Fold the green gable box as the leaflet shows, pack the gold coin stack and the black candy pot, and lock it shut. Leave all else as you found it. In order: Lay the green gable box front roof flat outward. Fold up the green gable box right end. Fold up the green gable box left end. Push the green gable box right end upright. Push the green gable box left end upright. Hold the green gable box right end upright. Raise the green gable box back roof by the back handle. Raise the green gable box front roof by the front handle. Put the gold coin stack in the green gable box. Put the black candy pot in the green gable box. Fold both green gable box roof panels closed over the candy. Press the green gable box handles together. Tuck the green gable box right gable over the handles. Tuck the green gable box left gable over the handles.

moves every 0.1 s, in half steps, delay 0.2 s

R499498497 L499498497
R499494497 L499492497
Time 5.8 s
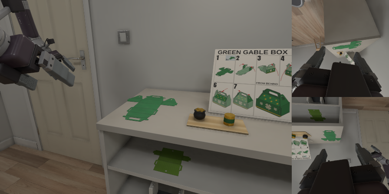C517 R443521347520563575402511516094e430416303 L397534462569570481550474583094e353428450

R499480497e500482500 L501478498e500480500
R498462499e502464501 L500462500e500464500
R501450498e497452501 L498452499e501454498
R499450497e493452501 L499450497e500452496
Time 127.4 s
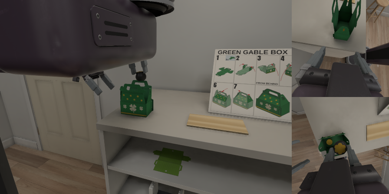C517 R494528420519598505592484465042e487411383 L454550435563574477465500406094e415441428

R501532496
R503568497
R503584497
R501586496
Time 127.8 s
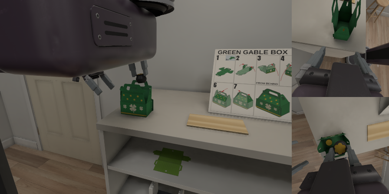C517 R494532419519598505592484465042e487412385 L454550435563574477465500406094e415441428

R500584496
R500580496
R499572497
R499562497
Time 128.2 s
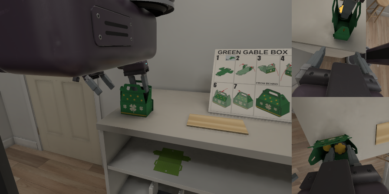C517 R494551420519598505592484465042e486427393 L454550435562574477465500406094e415441428

R499544497
R501528498
R501512498
hold
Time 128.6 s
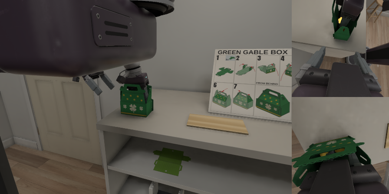C517 R494563420519598505592484465042e486439397 L454550435562574477465500406094e415441428

hold
hold
R499502497500498500510
R499502497500498500506
hold
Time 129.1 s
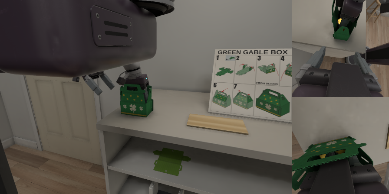C517 R494563420519598505592484464042e486440398 L454550435562574477465500406094e415441428

R501500496
hold
hold
R501486498
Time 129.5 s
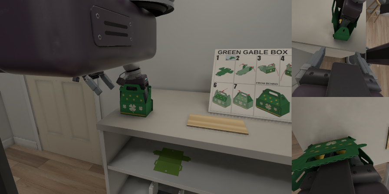C517 R494564420519598505592484465048e485441398 L454550435563574477465500406094e415441428

R501464498
R501440498
R501426496
R501420496
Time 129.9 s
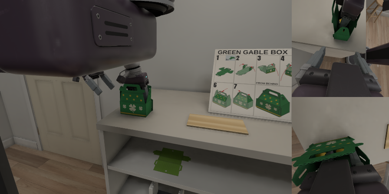C517 R494560420519598506592484465048e486437397 L454550435563574477465500406094e415441428

R501418496
R501424496
R501440496
R501460498502494501540
